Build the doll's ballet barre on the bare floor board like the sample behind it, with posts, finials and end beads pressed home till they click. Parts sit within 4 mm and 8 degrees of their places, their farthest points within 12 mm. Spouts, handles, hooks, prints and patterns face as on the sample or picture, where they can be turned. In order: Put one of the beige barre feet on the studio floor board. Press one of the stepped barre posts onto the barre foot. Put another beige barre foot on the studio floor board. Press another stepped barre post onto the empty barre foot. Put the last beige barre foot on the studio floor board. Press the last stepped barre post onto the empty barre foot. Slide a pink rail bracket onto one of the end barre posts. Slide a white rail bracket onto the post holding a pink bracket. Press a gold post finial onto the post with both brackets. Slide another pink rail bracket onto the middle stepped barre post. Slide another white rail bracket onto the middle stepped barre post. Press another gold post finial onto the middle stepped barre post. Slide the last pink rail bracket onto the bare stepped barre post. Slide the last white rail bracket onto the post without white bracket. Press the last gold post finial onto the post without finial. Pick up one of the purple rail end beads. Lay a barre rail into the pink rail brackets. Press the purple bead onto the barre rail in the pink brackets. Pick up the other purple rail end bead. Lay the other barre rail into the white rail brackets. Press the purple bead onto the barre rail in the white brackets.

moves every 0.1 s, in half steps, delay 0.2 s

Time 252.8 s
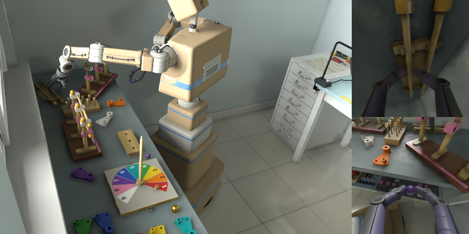C536 R456746685438567458444500583014t500485646i500516646e518671761 L348755650456588515427474436012t500514646i500485647e425673613

Rt500503499i500496499 Lt500487493i500520490
Rt500502499i500497499 Lt500487494i500518492
Rt500501499i500498499 Lt500486494i500519491
Lt500485493i500522489
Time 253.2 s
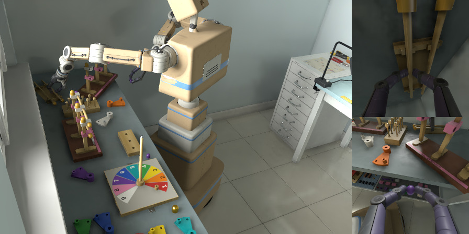C536 R456746685438567458444500583015t500485646i500516647e518671761 L348755650455588515428474436004t500510645i500490645e425672613

Rt500501500
Rt500503499i500495498 Lt500486493
Rt500506498i500492497 Li500521490
L505496497
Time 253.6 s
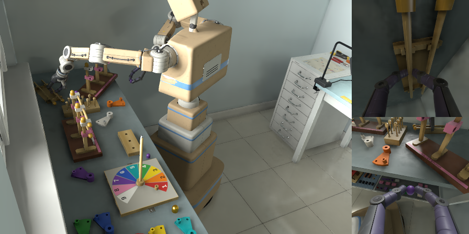C536 R456746685438567458444500583016t500484646i500516646e518671761 L348755650455588515428474436004t500510645i500489645e425672613

hold
Ri500492497 Lt500487494i500520491
hold
hold
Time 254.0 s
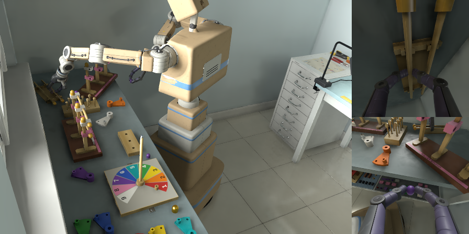C536 R456746685438567458444500583014t500485646i500516646e518671761 L348755650455588515428474436004t500510645i500489645e425672613

R495494509493508497500 L506482499
R488488518482518490500i500491497 L506466499t500488494i500518491
R478482531470528483500t500506498 L509454492498504499500t500489495i500518492
R467478543458540476500 L512446482500508497500i500517492
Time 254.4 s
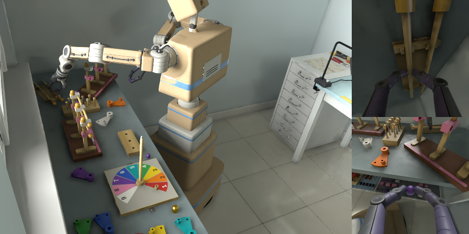C536 R455745687438566458449507586014t500485646i500516646e519671762 L348752650455588515428474436004t500510645i500489646e425670612

R456472557444552470500 L523442456499518494500
R448468564437556467500 L533444434499528492500
R446466567434558464500 L540448422499534492500
R447466568432560460500 L541454418499536489500
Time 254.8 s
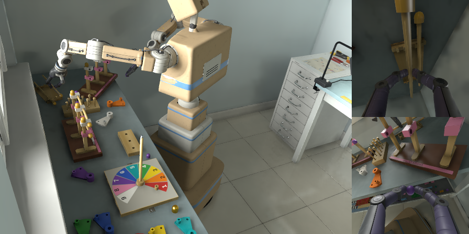C536 R447741696437563456481542588014t500485646i500515646e524674767 L351742643459589518421476444004t500510645i500489646e424664604

R445466571430560459500t500505498i500492497 L541458415499538489500e516488433
R445466571429558460500 L543462416502538488500e517494441
R446468567429556460500 L544466420502538488500e515494456
R448468564430554459500 L546464424502538488500e511492473
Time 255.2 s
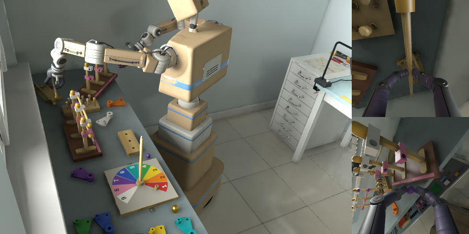C536 R435734711434559453531578554014t500485646i500515646e528678771 L359733626472592527408481467004t500510645i500489646e427658584

R455478549439546464500 L549468434502538488500
R461486535452538471500 L552470442503538487500
R475500515468524482500 L558476457503536487500
R484506500480514489500 L567480475504536488500
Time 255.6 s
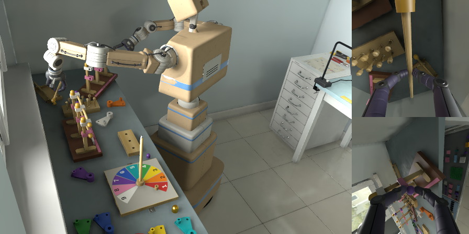C536 R423729723432554450564577497014t500485646i500515646e527682769 L369727611488593535401489493004t500510645i500489646e431656575

R494506495 L574492498504536488500
R500500497498502499500 L575506515504532488500
R503498500 L556522517503522493500
L532526511501512496500
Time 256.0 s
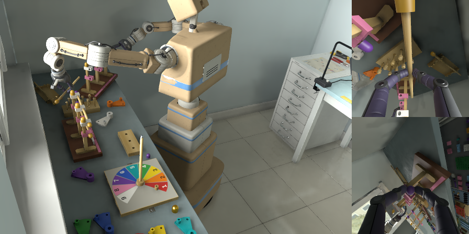C536 R420730724432553449568571482014t500485646i500515646e524684766 L382724607505592539402497519004t500510645i500489646e433653572

L516518505
hold
hold
hold
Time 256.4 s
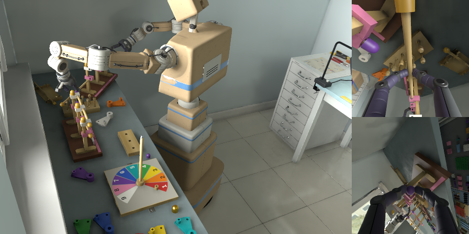C536 R420730724432553449568571482014t500485646i500515646e524684766 L388729609511592539404500526004t500510645i500489646e434656569

hold
hold
R503496500 L503498503
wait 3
L506498508
L509498515503500500500
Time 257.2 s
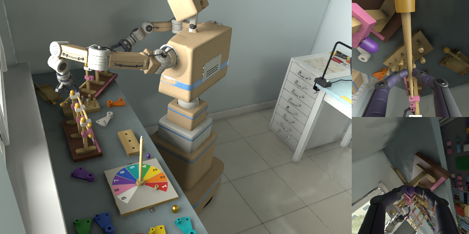C536 R420730724432553449568571482014t500485646i500515646e524684766 L388729610511591539404500526004t500510645i500489646e434656569

L508498512
hold
hold
hold
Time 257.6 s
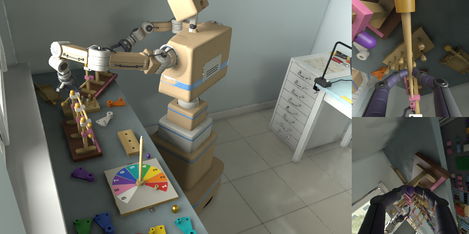C536 R420730724432553449568571482014t500485646i500515646e524684766 L389730612511591540404500526004t500510645i500489646e434657568

L505496507499502502500
L507494513
L509494518
L509496518
L511496527
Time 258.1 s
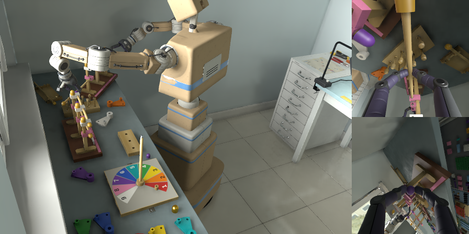C536 R420730724432553449568571482014t500485646i500515646e524684766 L389729613511591539404500527004t500510645i500489646e434656569

L515496538
L516496549
L519496556
R503496500 L519496559
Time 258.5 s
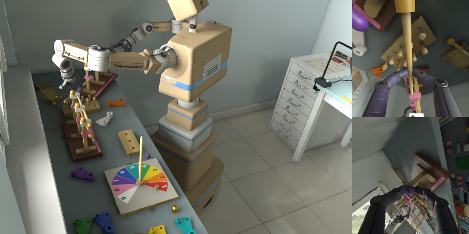C536 R420730724432553449568571482014t500485646i500515646e524684766 L391729620511591539404500527004t500510645i500489646e433657570

L520496560
L518496554
L516496549
L514496537
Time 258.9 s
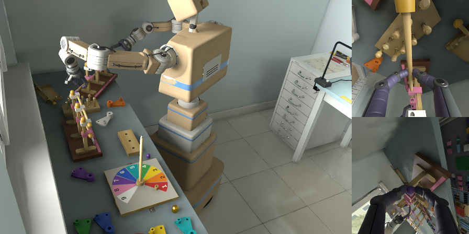C536 R420730724432553449568571482014t500485646i500515646e524684765 L394729631511591539404500527004t500510645i500489646e432657572

L510496526
L507496513
hold
hold
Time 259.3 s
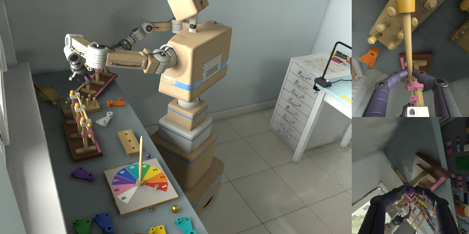C536 R420730724432553449568571482014t500485646i500515646e524684765 L397729639511591539404500527004t500510645i500489646e431657576

L503496500
hold
hold
L505496507
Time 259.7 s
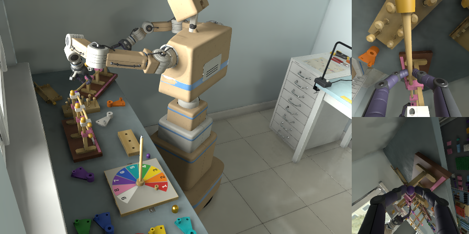C536 R420730724432553449568571482014t500485646i500515646e524684765 L397729640511591539404500527004t500510645i500489646e430657576

L507498513
L509498520e495492519
L511496527
L512494533
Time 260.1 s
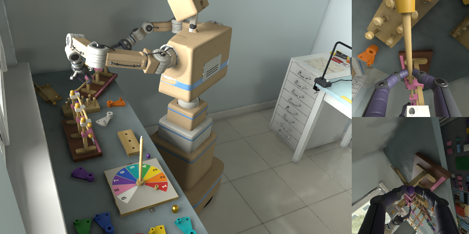C536 R420730724432553449568571482014t500485646i500515646e524684765 L397730642511591539404500527004t500510645i500489646e430657576

L512496530t500492497i500512495
L508498519t500497499i500504499
Lt500501500i500499500
Lt500503500i500497500
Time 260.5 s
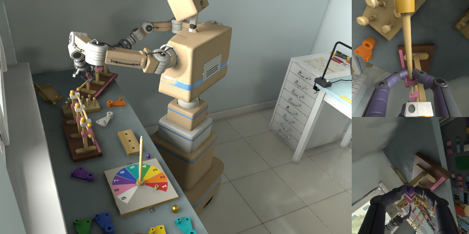C536 R420730724432553449568571482014t500485646i500515646e524684765 L399729648511591539404500527005t500511645i500489646e429655580

L503496500t500505500i500495500
hold
Lt500503500
Lt500502500i500498500
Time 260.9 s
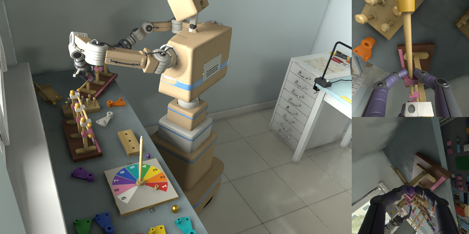C536 R420730724432553449568571482014t500485646i500515646e524684765 L399730648511591539404500527012t500514646i500486646e429656580

Lt500502500
L504494498i500499500
L502492494i500499500
L498488480
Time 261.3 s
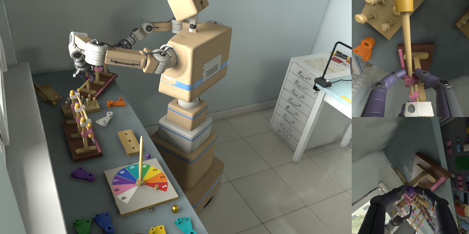C536 R420730724432553449568571482014t500485646i500515646e524684765 L399729648511591539404500527018t500517646i500483646e429656580

L494484467t500501500
L489478447
L484474431t500496500i500504500
L482478421
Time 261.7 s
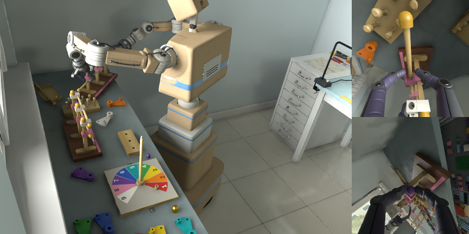C536 R420730724432553449568571482014t500485646i500515646e524684765 L398727643511591540404500527019t500518646i500482646e430655578

L482484418i500504500
L482492418t500496500i500504500
L482496421t500496500i500504500
L486504437t500496500i500504500
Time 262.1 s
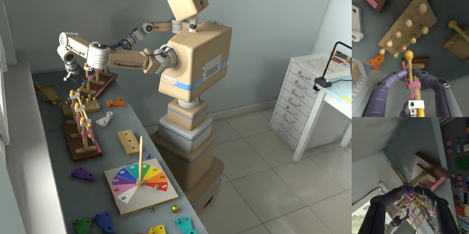C536 R420730724432553449568571482014t500485646i500515646e524684765 L393724626511591540404499527012t500514646i500486646e433654571

L493510458t500496500i500504500
L498508477t500496500i500504500
Lt500496500i500504500
Lt500496500i500505500
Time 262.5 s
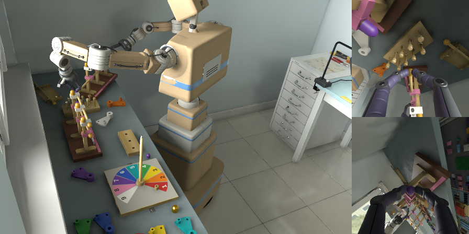C536 R420730724432553449568571482014t500485646i500515646e524684765 L390725614511591540404500527003t500509646i500490646e434655569

Lt500497499i500505498
L504500501500500500500t500486493i500522489
R507498498 L505510504t500481489i500529483
R508500496497498500500 L504518508t500487494i500519490
L506514515500498500500t500495498i500508497
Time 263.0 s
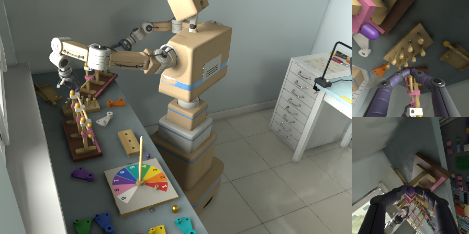C536 R420730724432553449568571482014t500485646i500515646e524684765 L390726613511591540404500527000t500506646i500494646e434655569

L508506525t500499499i500502499
L513500534t500499499
L516498541
L516496549
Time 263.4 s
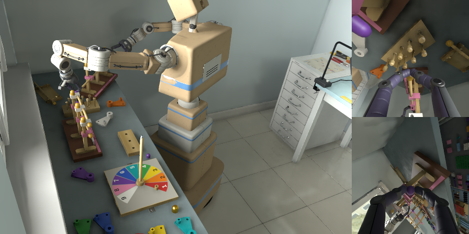C536 R420730723432552448568570481014t500485646i500515646e524684766 L390729617511591540404500526000t500506646i500494647e434657569

L517496555t500498499e492492519
L519496556
L518494554
L516494544
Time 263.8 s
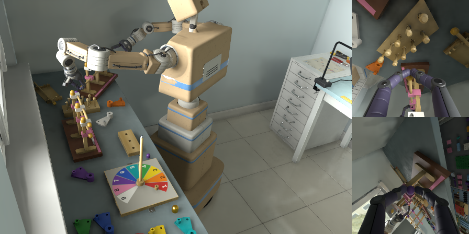C536 R420730723432552448568570482014t500485646i500515646e524684766 L393730627511591539404500526000t500507646i500494646e433657571

L512496533
L510498529
L512496530
L513496531t500493497i500510495
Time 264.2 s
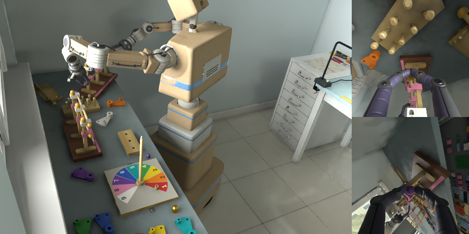C536 R420730723432552448568570482014t500485646i500515646e524684766 L396729636511591539404500526000t500507645i500494646e431656574

L512496533t500481489i500527483
L510496529t500471480i500540468
L509496520t500469477i500543463
Lt500470478i500543464
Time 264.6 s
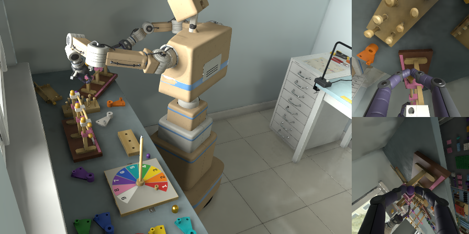C536 R420730723432552448568570482014t500485646i500515646e524684766 L398729644511591540404500526000t500505645i500495645e430656578

Lt500470479
hold
hold
R502498494 L505498507
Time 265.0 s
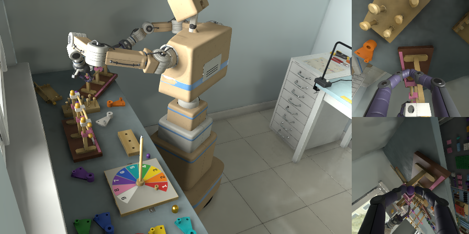C536 R420730723432552448568570482014t500485646i500515646e524684766 L398729645511591540404500526000t500504644i500495645e430656579

R500498487 L506498512t500473482i500540468
R500498484499500502500 L505496509t500479486i500534476
R500496484 Lt500485491i500526484
R500496484 Lt500491494i500517490
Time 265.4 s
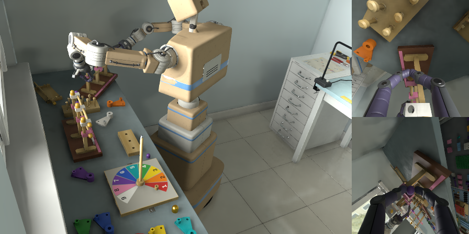C536 R420730721432552448568571482014t500485646i500515646e523685765 L399729647511591540404500526000t500504644i500495645e429656580

R500498487 Lt500498498i500508496
R501498493 Lt500502500i500499500
Rt500506498i500491497 Lt500495497i500508496
R504496495500500500500t500507498i500490497 Lt500481489i500526483
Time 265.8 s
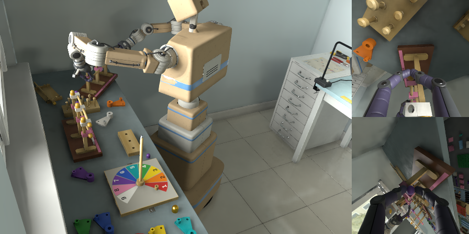C536 R419731719432552448568571481014t500485646i500515646e523685764 L399729647511591540404500526000t500506644i500495645e429656579

Ri500489496 Lt500470480i500541467
Lt500470480i500542465
Ri500490497 Lt500498499i500510495
Rt500506498i500491497 Lt500486491i500528482
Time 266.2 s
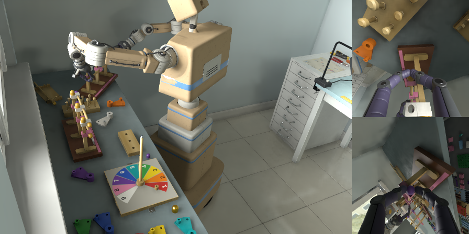C536 R419731719432552448568571481014t500485646i500515646e523685764 L399729647511591540404500526000t500505643i500495645e429656579

Rt500505498i500492497 Lt500503503i500501502
hold
Ri500493498
Rt500502499i500497499 Lt500498500i500502499
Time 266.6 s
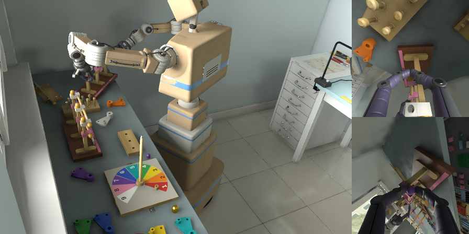C536 R419731719432552448568571481014t500485646i500516646e522685764 L399729647511591540404500526000t500506643i500494645e429656579

Rt500499500i500501500 Lt500486493i500523487
Rt500497500i500503500 Lt500474484i500538472
Rt500495500i500505500 Lt500469477i500546461
Li500545462
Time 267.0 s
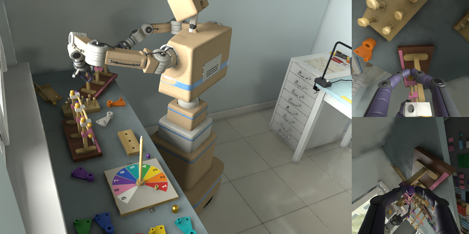C536 R419730719432552448568571481015t500484646i500516646e522685764 L399729647511591540404500526000t500506645i500494647e429656579

Rt500496500 Lt500471479
hold
Rt500498500i500501500 Lt500472480
hold
hold
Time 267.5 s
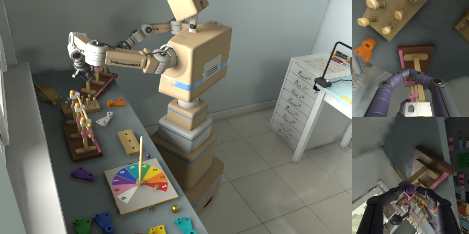C536 R419730718432552448568571481027t500478646i500521646e522685764 L399729647511591540404500526000t500504644i500495646e429656580

R506496505
R510496510
R510496516
R511496522t500503500i500498500
R509496520t500504500i500496500
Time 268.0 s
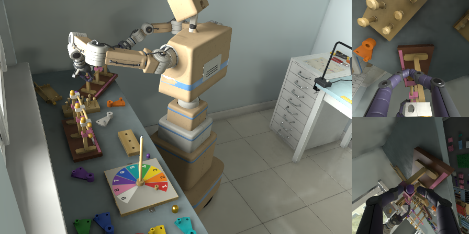C536 R420730720432552448568571481027t500478646i500521646e523685765 L399729647511591540404500526000t500504644i500495646e429656580

R509498515t500504500
R505498509t500504500i500496500
Rt500504500i500496500
Rt500504500
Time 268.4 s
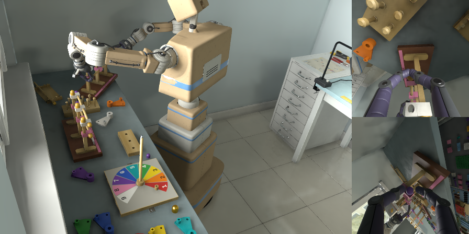C536 R421730724432552448568571481020t500481646i500518646e525685766 L399729647511591540404500526000t500504644i500495646e429656580

R504496498t500504500i500496500
Rt500504500i500496500
R503496497t500504500
Rt500504500i500496500
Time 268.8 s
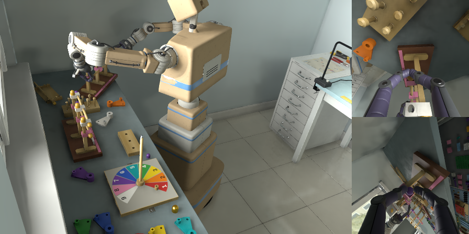C536 R421730724432552448568571481011t500486646i500514646e525685767 L399729647511591540404500526000t500504644i500495646e429656580

R501498496t500504500i500496500
R502498491t500504500 L503498503
R499498486t500504500i500496500 L503498505
R497498485t500504500i500496500 L505498509
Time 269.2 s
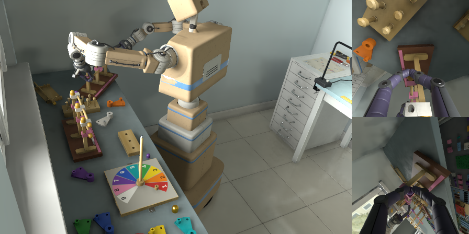C536 R421730722432552448568571481001t500492646i500510646e524685766 L399729647511591540404500526000t500504644i500495646e429656580

R498498483t500509496i500485494 L506498512
R499500479t500520488i500468480 L507498513
R498500477t500530478i500455463 L507498516
R498500477t500531478i500454463
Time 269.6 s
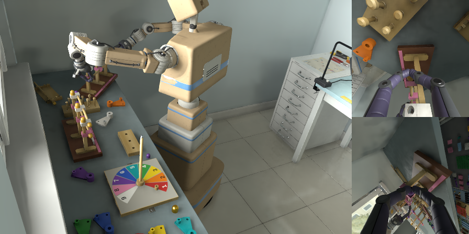C536 R420730722431552449568571481000t500493645i500510647e524685765 L399730647511592539403500526000t500503643i500494646e429656580

hold
hold
R504498488 L504492508
R508496496 L503490500
R507496498 L503494497
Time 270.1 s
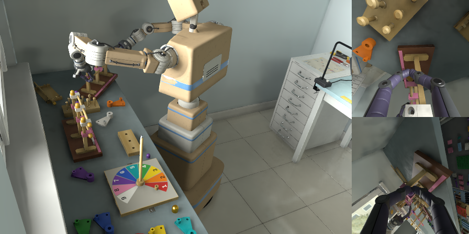C536 R420730722431552449568571481000t500494645i500510647e524685765 L399730647511592539403500526000t500503643i500495646e429656580

R507496501t500527480i500459465 L503496497t500473481i500544463
R508496506t500518488i500468477 L502496491t500481488i500534475
R511496512t500500498i500491494 L499494486t500500498i500510493
R518490512504500495500t500486503i500509501 L494484485497498503500t500513502i500490500
